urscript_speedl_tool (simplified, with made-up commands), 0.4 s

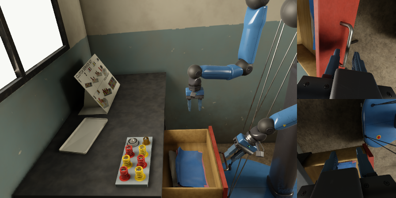R 198 698 1134, 0 100 0, 100 0 -8, 46. L 317 805 843, -64 77 5, 76 64 -7, 31. Base. Camera 1545, -5 48 88, 100 9 0

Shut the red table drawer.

right: speedl(in_tool([0.000, 0.000, 0.000, 0.00, 0.00, 0.00]), a=5)
right: rq_move(132)
left: speedl(in_tool([-0.001, 0.005, 0.006, 0.00, 0.00, 0.00]), a=5)
left: rq_move(170)
set_base([0.000, 0.000, 0.000])
